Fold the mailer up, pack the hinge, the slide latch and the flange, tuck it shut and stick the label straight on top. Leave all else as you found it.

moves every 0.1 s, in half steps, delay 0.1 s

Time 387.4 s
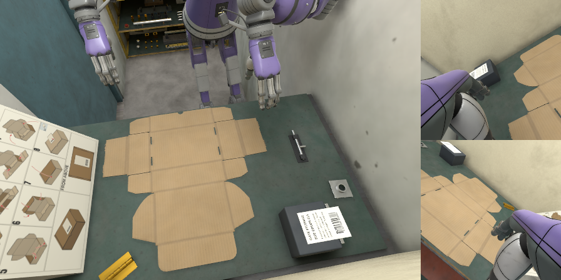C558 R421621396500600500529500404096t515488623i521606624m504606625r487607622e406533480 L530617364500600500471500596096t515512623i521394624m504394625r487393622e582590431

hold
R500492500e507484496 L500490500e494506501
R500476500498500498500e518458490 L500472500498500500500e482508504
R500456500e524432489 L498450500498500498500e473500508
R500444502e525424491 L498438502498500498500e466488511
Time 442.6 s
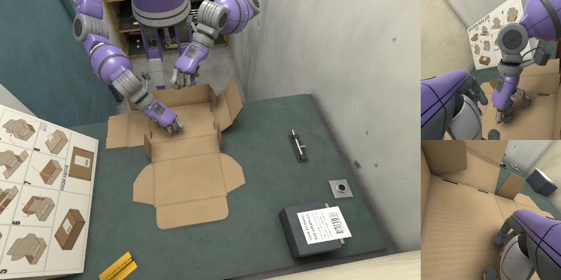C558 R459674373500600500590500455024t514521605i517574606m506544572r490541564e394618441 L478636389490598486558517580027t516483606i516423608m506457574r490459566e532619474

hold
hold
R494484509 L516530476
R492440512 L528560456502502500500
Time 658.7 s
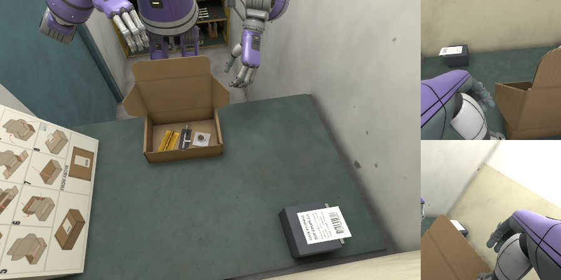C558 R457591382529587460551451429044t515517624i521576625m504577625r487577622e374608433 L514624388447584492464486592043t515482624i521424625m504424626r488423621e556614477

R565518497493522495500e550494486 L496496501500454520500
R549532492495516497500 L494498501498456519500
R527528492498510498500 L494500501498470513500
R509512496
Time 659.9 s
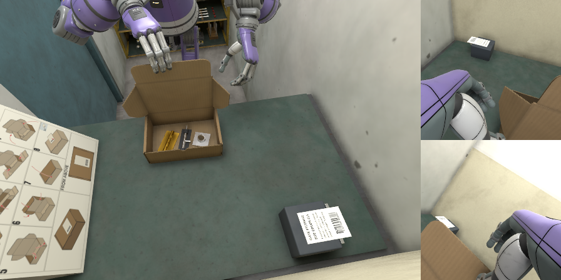C558 R469597367523588459542453423045t515517624i521576625m504577625r487577622e387604428 L512623387441577475441480578044t515483624i521424625m504424626r488423621e552620479

R508512441511500506500
R510516441513500505500
R509522443516500509500e529462484
R511526443519500512500e532446479
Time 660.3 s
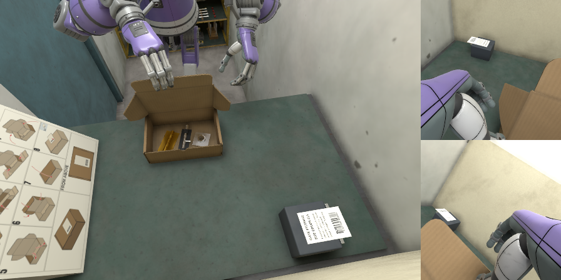C558 R471600355518593468545463418046t516516624i521576625m504577625r487577622e393597424 L512623387441577475441480578044t515483624i521424625m504424626r488423621e552620479

R510534447521500514500t499502500e535440481
R508540451523500514500e542440483
R506548460523502514500e543448491
R505558466521502512500t499503500e546458497
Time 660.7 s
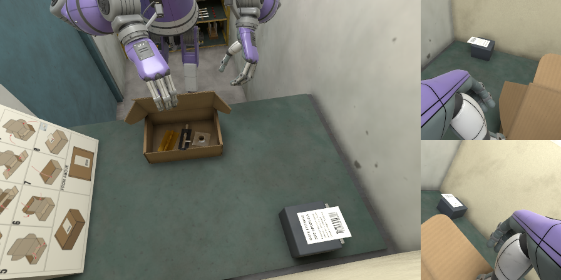C558 R472607347509598484547482414046t515516624i521576625m504577625r487577622e401585421 L512623387441577475441480578044t515483624i521424625m504424626r488423621e552620479

R504564479518500511500e539474500
R500566490516500509500t499504500e529488502
R498562509514500507500t499505500e508502500
R497550523509500506500t498506500e489506498
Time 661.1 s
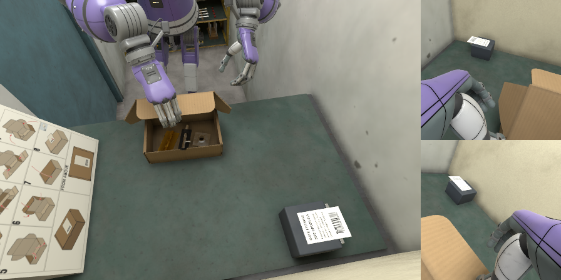C558 R472618345502600498548497412044t515517624i521576625m504577625r487577622e408580421 L512623387441577475441480578044t515483624i521424625m504424626r488423621e552620479

R496532521505500503500e483510497
R498518513502500502500e490506500 L500498500
Rt500497501
Rt501495501
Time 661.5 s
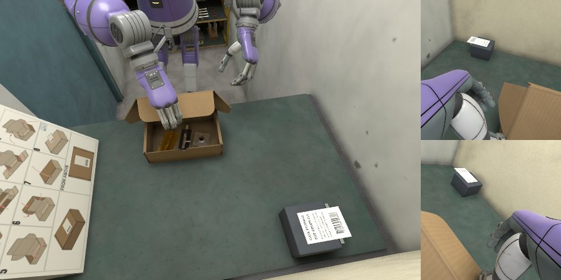C558 R472621348500600500548500412039t513523624i521576625m504577625r487577622e406580421 L512623387441577475441480578044t515483624i521424625m504424626r488423621e552620479

Rt501494501
Rt502493501
Rt502492500
hold
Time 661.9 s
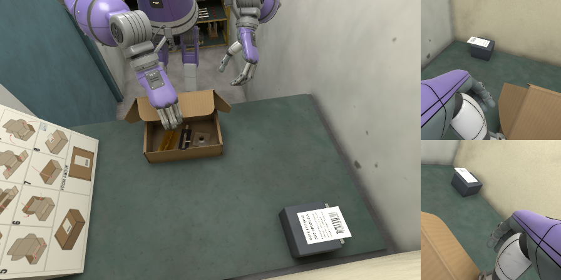C558 R472621348500600500548500412041t514520624i521576625m504577625r487577622e406580421 L512623387441577475441480578044t515483624i521424625m504424626r488423621e552620479

Rt501493500
hold
Rt501494501
hold
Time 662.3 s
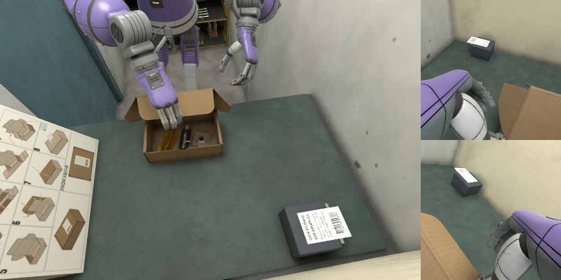C558 R472621348500600500548500412044t515517624i521576625m504577625r487577622e406580421 L512623387441577475441480578044t515483624i521424625m504424626r488423621e552620479

hold
hold
hold
R488476502502506498500t499497500e483480495
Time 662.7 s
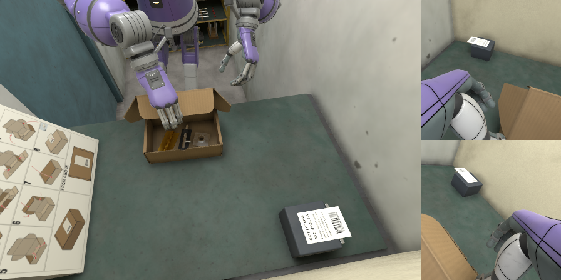C558 R472621348500600500548500412046t516516625i521576625m504577625r487577622e406580421 L512623387441577475441480578044t515483624i521424625m504424626r488423621e552620479

R478446502505512495500e472454491
R472424502507514493500t499498500e466436493
R470428504509514492500t499499500e471446496
R467430511507516493500t499500500e463458497
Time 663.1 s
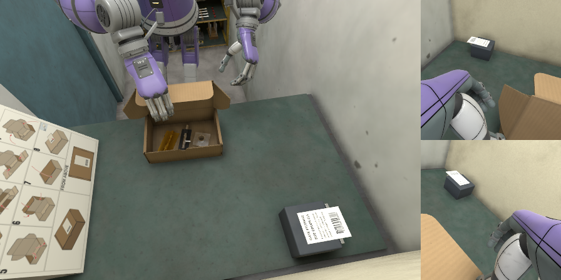C558 R467608349505600504540502408048t515514625i521576625m504577625r487577622e400570420 L512623387441577475441480578044t515483624i521424625m504424626r488423621e552620479

R461440520509518492500t500503500
R453454532510520490500
R447462541510520488500t500503500
R444470546510522488500
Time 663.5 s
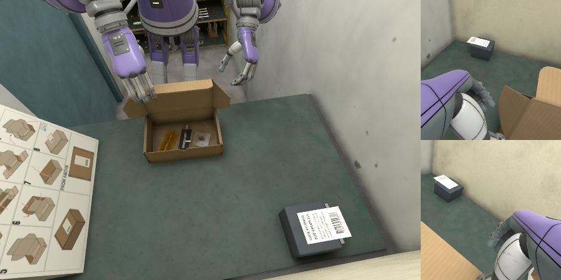C558 R458598355513599509527505404045t515516625i521576625m504577625r487577622e388566420 L513623387441577475441480578044t515483624i521424625m504424626r488423621e552620479

R443474548510524488500
R443484548511526485500
R442496545511526483500e419510523
R439512541511528482500
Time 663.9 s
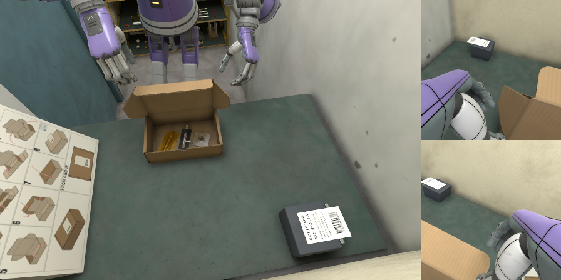C558 R447594365525596511510509401045t515517625i521576625m504577625r487577622e371567424 L513623387441577475441480578044t515483624i521424625m504424626r488423621e552620479

R438524537509528482500
R438534537508528480500
R442536534506528480500
R451546528506530478500
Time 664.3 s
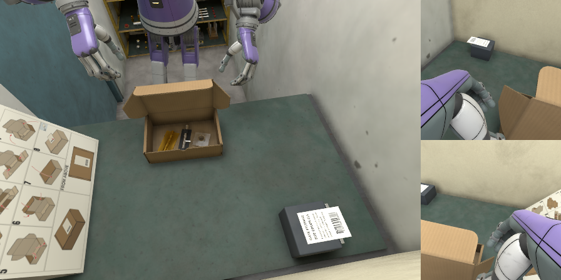C558 R435599373540591509491513401045t515517625i521576625m504577625r487577622e356574431 L512623387441577475441480578044t515483624i521424625m504424626r488423621e552620479

R460558523503534477500
R476570513503532477500
R491578506501532477500e475554530
R498586500499532476500e485558528
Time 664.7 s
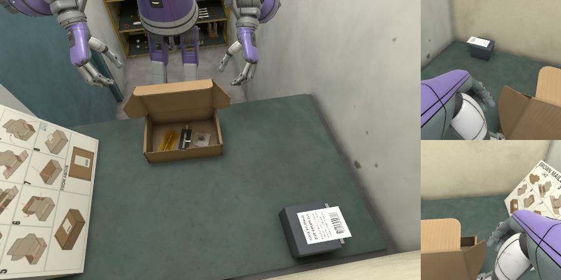C558 R430612375555583499471518406045t515517625i521576625m504577625r487577622e347585438 L512623387441577475441480578044t515483624i521424625m504424626r488423621e552620479

R500580500496530478500
R500554502497520486500
hold
hold
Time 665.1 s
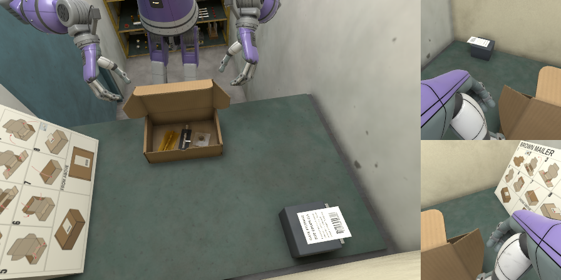C558 R431623375563577488460520411045t515517625i521576625m504577625r487577622e346593442 L512623387441577475441480578044t515483624i521424625m504424626r488423621e552620479

hold
R515500493 L489502486
R528500488502500500500 L476502474502500500500
R538502484 L472500465
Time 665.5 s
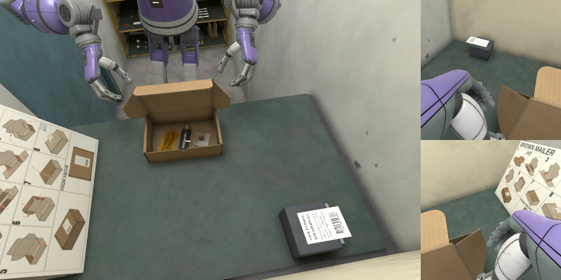C558 R434623374563577489460520411045t515517625i521576625m504577625r487577622e349594440 L510623385441577475441480578044t515483624i521424625m504424626r488423621e552619476

R538502484502500502500 L473500467502500502500
R540500488502500502500 L469500470
R539500490 L466500474
R541500492 L463500477
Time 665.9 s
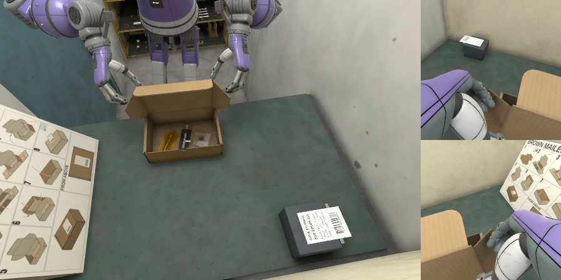C558 R441623371563577490460521411045t515517625i521577625m504577625r487577622e356594435 L504623379441577476441479578044t515483624i521423625m504424626r488423621e550618467

R540502494e531496479 L463502481500500500500
R527502490502500500500i501498500 L476502482502500502500
R513502485506498499500 L490504482506500501500i501502500
R507508474513498502500i501497500 L501508473513502502500
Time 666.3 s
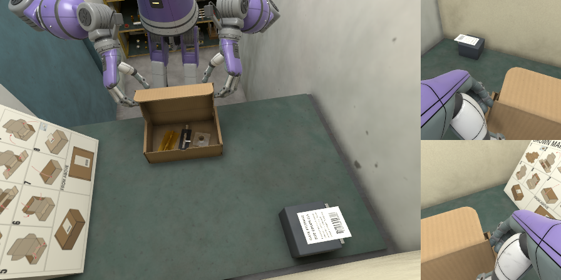C558 R446624369562578491459523412046t515517625i520578625m504577625r487577622e361593431 L499624375441578478440477577045t515483624i520422625m504424626r488423621e548619461

R509514463519498502500i501497500 L503516463519502502500i501503500
R510520457523500503500i501497500 L503520456523500503500
R510522457525500503500 L503524456526500505500i501503500
R508528460527500503500i501498500 L504528460526502505500i501502500
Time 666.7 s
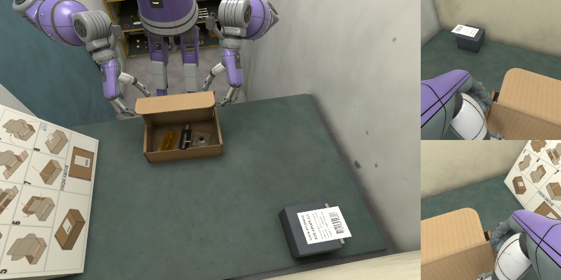C558 R447627362561579504459536416044t515517625i521576625m504577625r487577622e369591427 L500627367440579490441464572043t515483624i521424625m504424626r488423621e544617450

R505530462525500503500 L505530464525502503500i501501500
R505532466525500503500 L503532467525500503500
R505534466525500503500 L503536467527500503500
R502538469525500503500 L506538470525500503500
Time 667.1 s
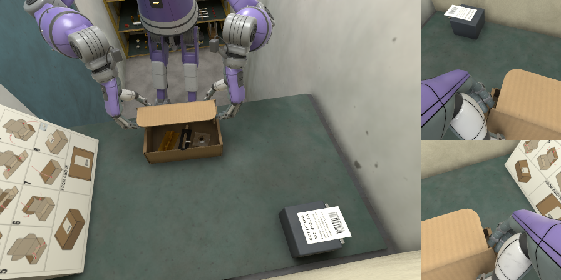C558 R448634355560578519458550424045t515516625i522575625m504577625r487577622e381590423 L501634361438578505442450564044t515483624i522425625m504424626r488423621e538614441

R499536474523500503500i500501500 L507536476523500503500
R499524486515500503500t500502499 L505524485515500501500t500499500i501500500
L501510494506500501500i500499500
Lt499498500
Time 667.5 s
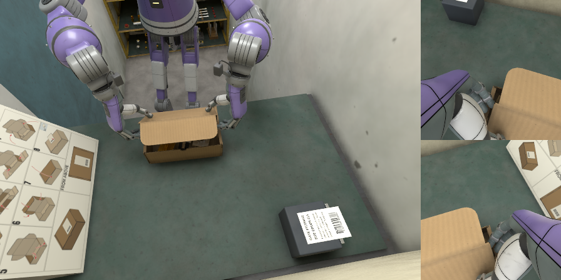C558 R448639352559576528458558430045t515517624i521577625m504577625r487577622e392588422 L502639358437576514443442558045t515484624i522424625m504424626r488423621e535613435

Ri500499500
R500502498500500500500 Lt499498500
Lt500498500
Rt500502500 Li500501500
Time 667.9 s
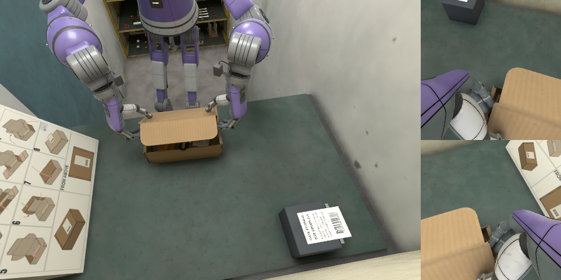C558 R448639352558576528458558430045t515517624i521577625m504577625r487577622e392588422 L502639358437576514443442558045t515483624i521423625m504424626r488423621e535613435

R496496503498498502500t500498500i499502500m500503500r500504500 L500500500t500498500
R477478515486490513500t500491500i499509500m500509500r500509500
R459458531475482526500t500485500i499516500m500514500r500514500 Li499501500
R460458545465476530500t500482500i500520499m500517500r500517500e410478510 Lt500497500
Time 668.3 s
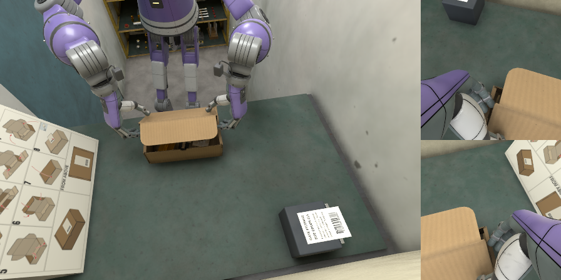C558 R443635355549584524457547423061t515510624i520586626m504585625r487585622e383587422 L502639358436576514443442558045t515484625i521424625m504424626r488423621e535613435

R475468548463474530500t500482500i501518499m500517500r500518500
R488476549461472528500t500486499i501509500m500514500 Lt500497500i500501500
R492480549461472528500i500504500r500508499
R493484546459472527500i500501500
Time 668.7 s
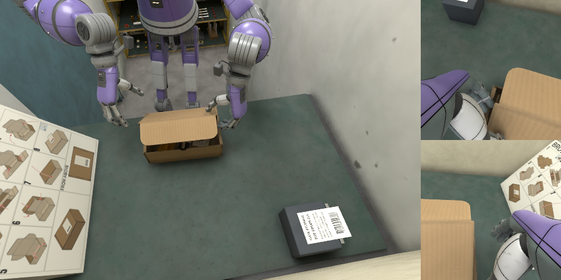C558 R439629364527596505467515407096t515491624i521603625m504603626r487603622e370583425 L502639358436576514443442558045t515484625i520423625m504424626r488423621e535613436

R499488543458472525500 Li501501500
R512496540457472521500
R524502538457470517500 Lt500496499
R532508534455468511500e489514506
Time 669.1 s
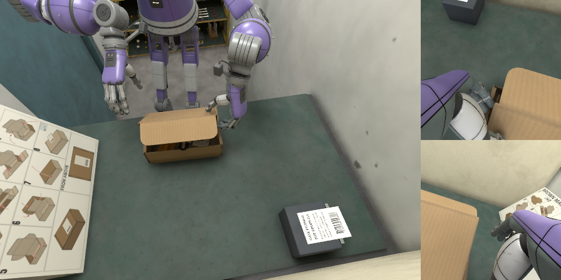C558 R440628372513597479487480403096t515490623i521604625m504604625r487605621e364584428 L502639358436576514443442558044t515483625i521423625m504424626r488423621e535613436

R535510532455468509500e495518505
R542516528453470508500e503530505 Li500502500
R552522526452470504500e511540506
R566534521453468499500e522552506
